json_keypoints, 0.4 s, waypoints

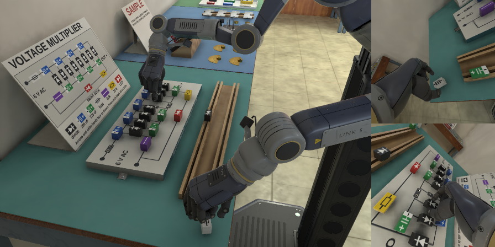R 520 -94 45, 1 2 -100, 3 100 2, 7, tips 16 31 124, 16 61 125, 6 45 63, -10 43 56, -22 42 51. L 256 386 60, 0 0 -100, -96 -30 0, 29, tips 15 -17 124, 15 -77 125, 6 -44 74, -10 -40 66, -22 -39 60. Base. Camera 199 811 583, 19 -80 -57, -97 -23 0
{"right": {"points": [519.4, -96.1, 165.5, 519.9, -107.6, 45.3, 520.7, -80.8, 45.7], "thumb": [15.8, 31.1, 124.0], "index": [16.1, 61.0, 125.0], "middle": [6.4, 44.8, 62.6], "ring": [-10.3, 42.8, 55.8], "little": [-22.0, 41.7, 50.9]}, "left": {"points": [255.6, 386.2, 180.3, 232.7, 378.6, 60.2, 279.4, 393.1, 60.4], "thumb": [14.8, -16.6, 124.1], "index": [14.9, -77.1, 125.4], "middle": [6.5, -43.8, 74.4], "ring": [-9.8, -40.2, 66.2], "little": [-21.5, -38.9, 59.9]}, "base": [0.0, 0.0, 0.000]}

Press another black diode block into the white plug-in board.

{"right": {"points": [519.4, -95.9, 158.9, 520.2, -104.0, 38.8, 520.8, -84.0, 39.1], "thumb": [17.0, 43.2, 120.6], "index": [17.7, 49.1, 121.0], "middle": [6.4, 44.9, 62.6], "ring": [-9.7, 41.4, 56.8], "little": [-21.3, 40.8, 51.0]}, "left": {"points": [255.8, 386.5, 180.0, 232.8, 378.8, 59.9, 279.9, 393.4, 60.1], "thumb": [14.8, -16.5, 124.1], "index": [14.9, -77.7, 125.7], "middle": [6.5, -43.9, 74.5], "little": [-21.7, -38.9, 59.5]}, "base": [-0.4, 0.2, 0.000]}
